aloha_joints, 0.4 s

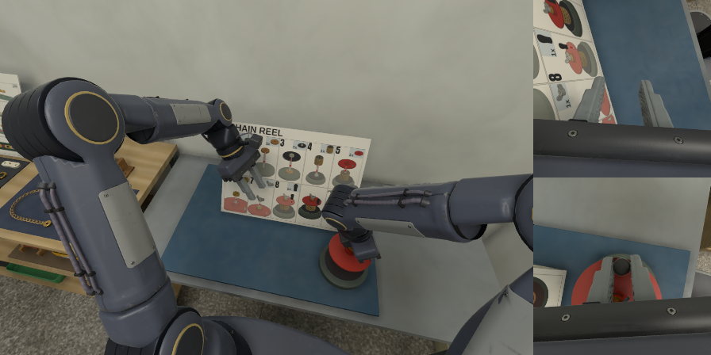R joints -30 35 0 117 -55 62 -39, 395 -142 136, 17 -47 -87, -94 -34 0, 17. L joints 6 27 1 94 9 67 67, 452 176 191, -13 -48 -86, -96 26 0, 38. Torso joints 516. Base. Camera 48 23 728, 63 19 -75, 29 -96 0
[0.102, 0.473, 0.018, 1.643, 0.151, 1.177, 1.176, 0.34, -0.532, 0.610, 0.005, 2.034, -0.958, 1.089, -0.683, 0.16, 0.516, 0.000, 0.000, 0.000]

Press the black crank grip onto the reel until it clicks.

[0.102, 0.472, 0.018, 1.645, 0.151, 1.175, 1.175, 0.34, -0.532, 0.592, 0.011, 2.032, -0.948, 1.102, -0.699, 0.00, 0.517, 0.000, 0.000, 0.000]
